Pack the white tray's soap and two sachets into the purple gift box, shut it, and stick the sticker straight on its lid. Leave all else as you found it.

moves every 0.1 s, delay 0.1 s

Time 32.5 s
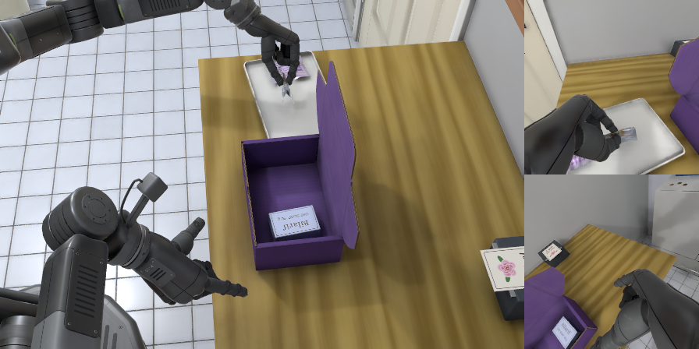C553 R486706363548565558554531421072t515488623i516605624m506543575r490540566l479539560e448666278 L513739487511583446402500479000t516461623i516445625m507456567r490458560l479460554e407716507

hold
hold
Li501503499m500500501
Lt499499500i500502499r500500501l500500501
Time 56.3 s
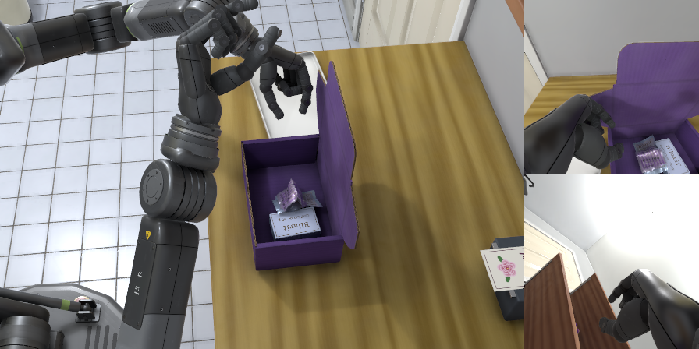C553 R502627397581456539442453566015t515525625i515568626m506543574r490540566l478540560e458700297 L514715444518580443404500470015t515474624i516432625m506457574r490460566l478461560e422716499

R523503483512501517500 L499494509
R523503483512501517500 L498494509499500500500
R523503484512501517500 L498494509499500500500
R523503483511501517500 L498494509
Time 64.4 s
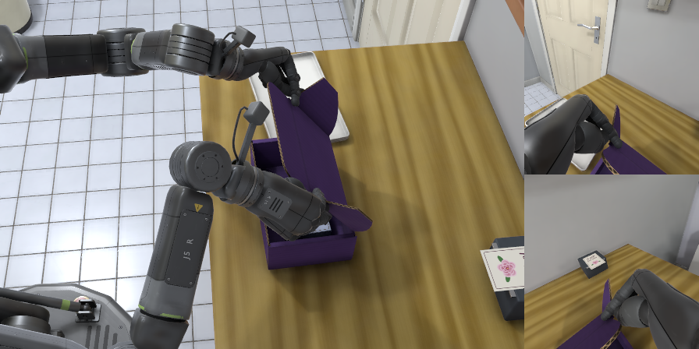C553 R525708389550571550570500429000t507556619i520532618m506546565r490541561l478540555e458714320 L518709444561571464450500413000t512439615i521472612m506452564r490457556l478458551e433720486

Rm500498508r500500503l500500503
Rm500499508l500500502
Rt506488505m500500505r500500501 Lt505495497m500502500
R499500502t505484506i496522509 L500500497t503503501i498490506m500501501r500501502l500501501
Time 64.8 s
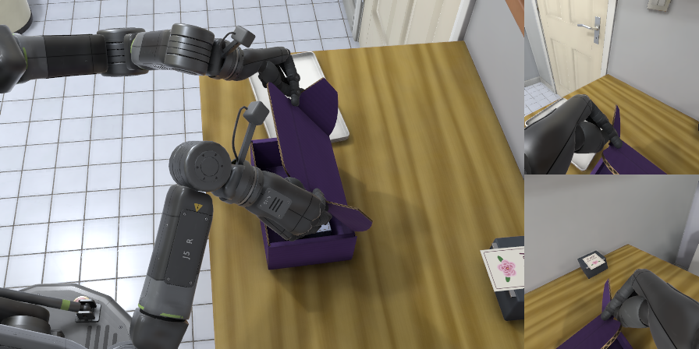C553 R525708389550571550570500429000t507555619i520533618m506544566r490541565l479539559e458714320 L518709444561571464450500414000t512439615i521472613m506452564r490457556l478458551e433721486

R499500501t504478506i495529509m501500505r500500501 L499500498t499518506i496477510m500502505r500502506l501502505
R499500499500500500500t507477505i495531508 L499500499t502531509i494466512m501505508l500501506
R500501498t505472505i496533506m500500504 Lt503534509i495466511m500503507l501502507
R501501498t508475503i497527501m500499504 L500501499t507533509i495465510r500500502
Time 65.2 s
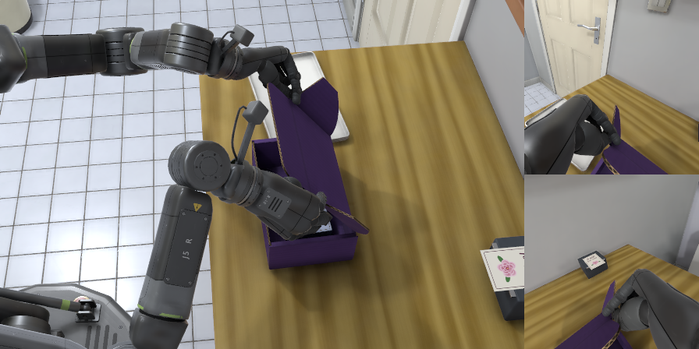C553 R525708389550571550570500429000t504545621i517547624m506544570r490540566l479539559e458714320 L518708444562570464450500414000t508446616i520464616m506454568r490459561l478460555e432720487

R501499497t511482501i498519498m500500502 L500502501t511532506i494460508m500501504r500500502
R500499496t507494500i499513497 L500501502t509520502i496471502m500500502r500500502
R500498495501499500500t503502500i499507498m500500501 L499499502t503503500i497482499r500500502
R505497494501492500500t499506500i500502500 L503497505500507500500t500492500i499493499m500500501r500500502
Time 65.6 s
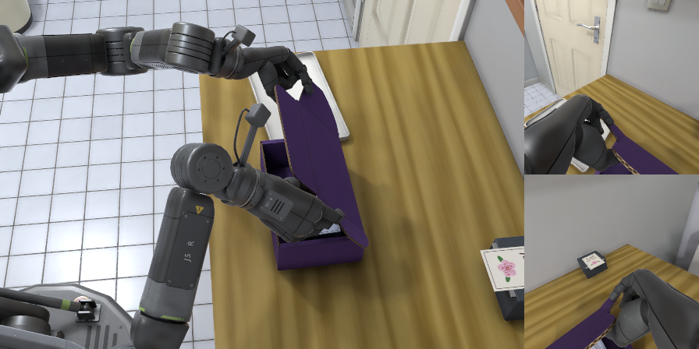C553 R525709389550571550570500429025t517519624i515575624m506544573r490540566l479539559e458715319 L518709445561571464449500414030t516484625i514421626m506456574r490460564l479461559e432721487

R511497493500484500500i499498501 L509497508500515500500t498489500i500501500r500500502
R516498493500480500500t499502500i500496501e498496476 L513497511500520500500i500506501e487491518
R517499494500479500500i500494501e498495477 L514497510500521500500i501510501e489490517
R515498494500479499500i500494501e498494481 L512497509500520500500i501511500
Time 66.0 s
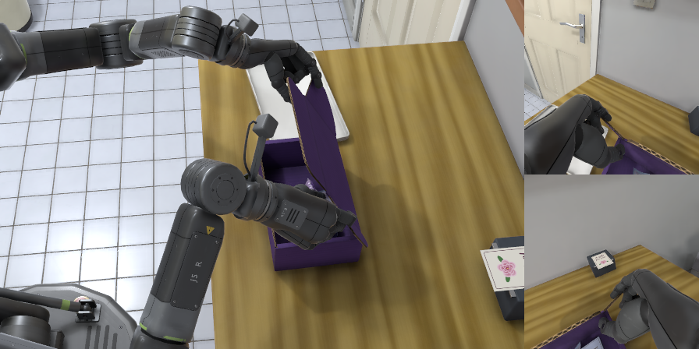C553 R529708387540571558582501443020t516525624i514576624m506544574r490540566l479539559e457714313 L521709447553571454435500424024t515476625i513416625m506456574r490460566l479461559e428719492

R514498494500479499500i501494501 L511497508500520499500i501511500
R513498494500479500500 L510497508500520499500i501509500
R512499494501480500500i500497500 L509498507500520499500
R511499494501480500500 L509498506500520499500
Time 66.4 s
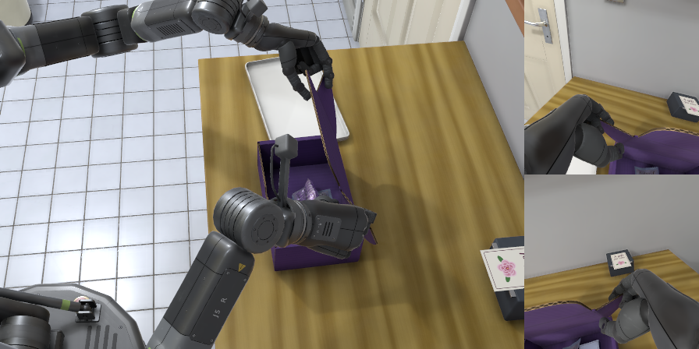C553 R535708386521571567595500470017t515525624i515570625m506544574r490540566l479539559e456712306 L526708451538571441416500446017t515475625i515428626m506456574r490460566l479461559e425715496

R511500494500479500500 L509499506500520500500
R512500495500479500500 L510499505500520500500
R512500496501480500500i500498500 L509499505500519500500
R511501496500480500500 L509499505500519500500
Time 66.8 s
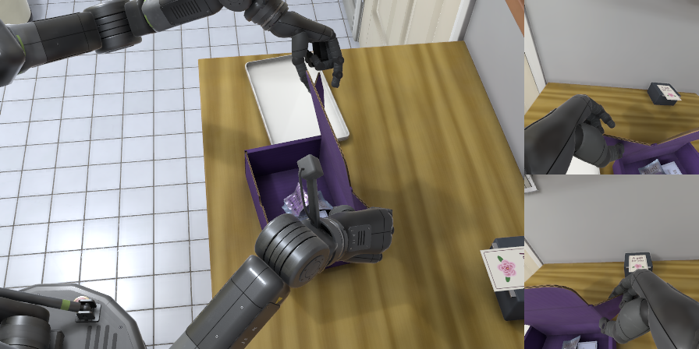C553 R539708384500571571600500499016t515525624i515569625m507543574r490540566l479539559e458708305 L529708453520571432404500472016t515475625i515431626m506456574r490460566l479461559e428712496

R510501496500481500500m499500501 L509499504500519499500
R505501497500487500500i500497500 L505499502500512499500
hold
R498500499 L498498499501501500500
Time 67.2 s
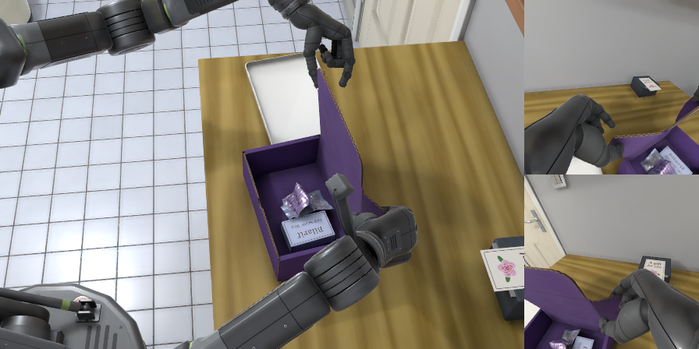C553 R543708383483570569597500524016t515525624i515569626m506543574r490540566l479539559e461702311 L532708455503570429400500495016t515475625i515431626m506456574r490460566l479461559e435709491

Ri499497499m500501501
hold
hold
hold
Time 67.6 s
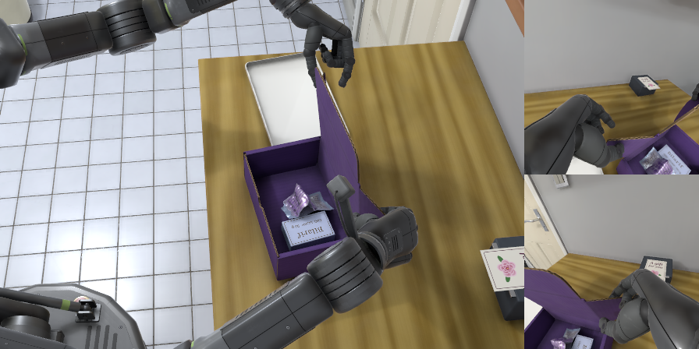C553 R543708383483571569597500524015t515525624i515568625m506543574r490540566l479539559e461702311 L532708455502571429400500497016t515475625i515431626m506456574r490460566l479461559e435708491

hold
hold
Ri500499500m501501500 Lt500500499
hold
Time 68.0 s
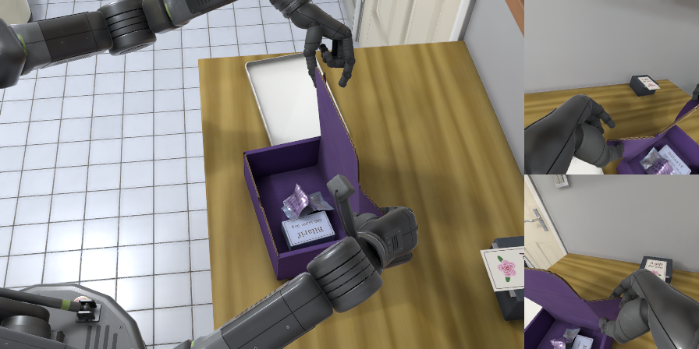C553 R543708383483571569597500524015t515525624i515568625m506543574r490540566l479539559e461702311 L532708455502571429400500496016t515475625i515431626m506456574r490460566l479461559e435708491

hold
Rm500500501
hold
hold
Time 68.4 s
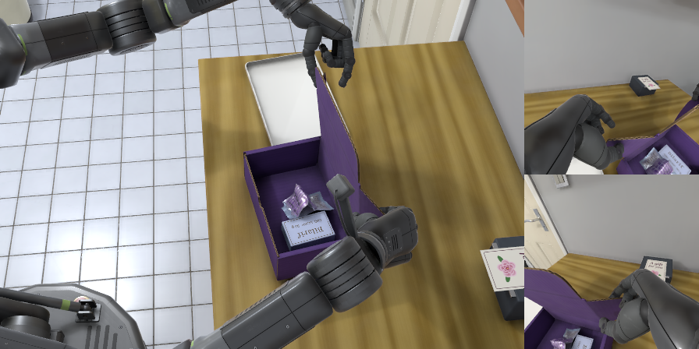C553 R543708383483571569597500524016t515525624i515568625m507544574r490540566l479539559e461702311 L532708455502571429400500496016t515475624i515431626m506456574r490460566l479461559e435708491

hold
hold
Rm499500501
hold
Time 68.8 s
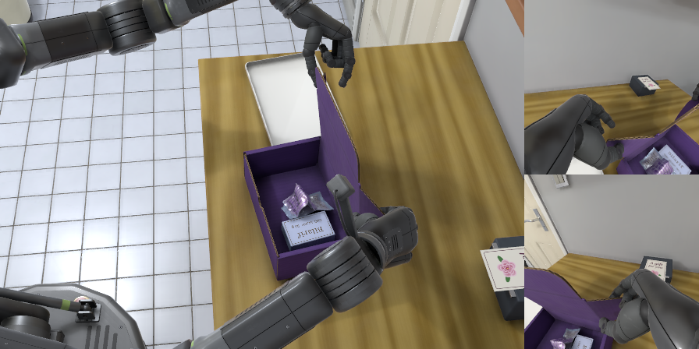C553 R543708383483571569597500524016t515525624i515568625m507544574r490540566l479539559e461702311 L532708455502571429400500496016t515475624i515431626m506456574r490460566l479461559e435708491

Ri500499499
hold
hold
hold
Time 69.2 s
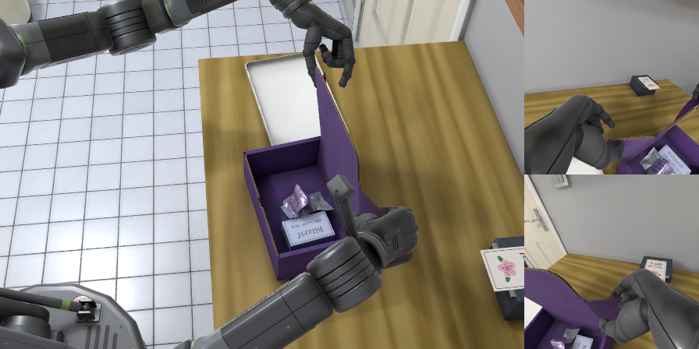C553 R543708383483571569597500524016t515525624i515568625m506543575r490540566l479539559e461702311 L532708455502571429400500496016t515475624i515431626m506456574r490460566l479461559e435708491

Ri500499500
Ri500500501
hold
Rm501500500
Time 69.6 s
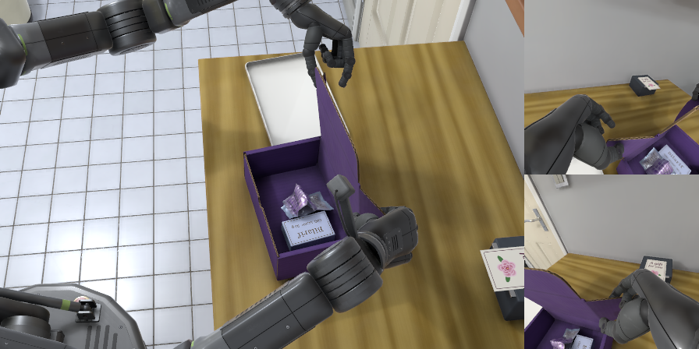C553 R543708383483571569597500524016t515525624i515568625m506543575r490540566l479539559e461702311 L532708455502571429400500496016t515475624i515431626m506456574r490460566l479461559e435708491

hold
hold
hold
Rm500501500
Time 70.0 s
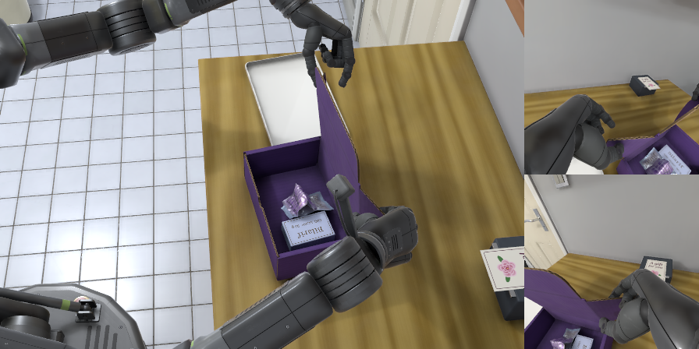C553 R543708383483571569597500524016t515525624i515568626m507543574r490540566l479539559e461702311 L532708455502571429400500496016t515475624i515431626m506456574r490460566l479461559e435708491

R499500499500499500500t500501500i500496499 Li500504499
R503500499500493500500t500504500i500495499 L496498497500502500500t500497501i500505500
R508500499500487500500i500498499 L493497495500504500500i500505500
R509499499500485500500t500504500i500499500m500500501 L492497495500505500500t500496500
R507498499500487500500t500504499i501494499m499500500r500500499 L492498495500505500500t500497499i500504499
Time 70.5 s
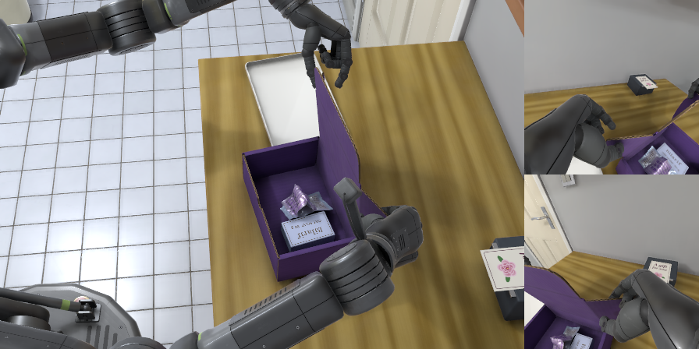C553 R544708383479571567595500530013t515527624i515566625m507544574r490540566l479539559e462698316 L531708455501571429400500498013t515474624i515435626m506456574r490460566l479461559e435708491

R504498500500491500500t501513496i502485496m500500497r500500497l500500498 L493498495500504500500t500497500i500500499
R500498500500495500500t502522492i504476491l501500497 L495498497
Rm500500497r500500497 L497498498500501500500
Rt499492503i498509503m500500502r500500502l500500502 Li500499501
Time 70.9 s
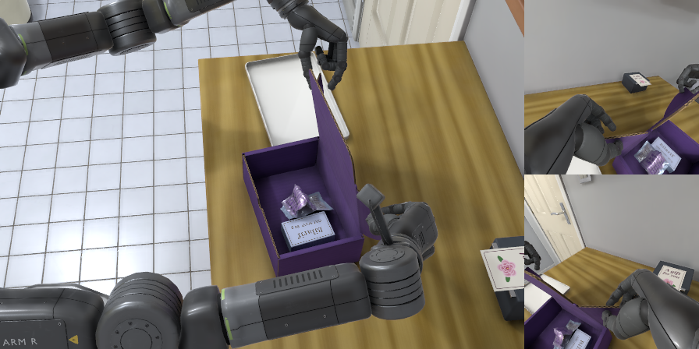C553 R547708383467571562589500546000t516539621i517553622m507544572r490540564l479539558e465682329 L528708453497571429400500504008t515470625i515438625m506456575r490460566l479461559e435709491

Rt500496502i498504502m500500502r500500502l500500502 Lt500497500i500500501
Rt501506498i500495498m500500499r499500499l500501499 Lt500494500i500503501
Rt503521491i504479491m500500497l501500497 Li501506500
Rt502522491i504479491m500500497r500500497l501500497 Lt500500499i501507500
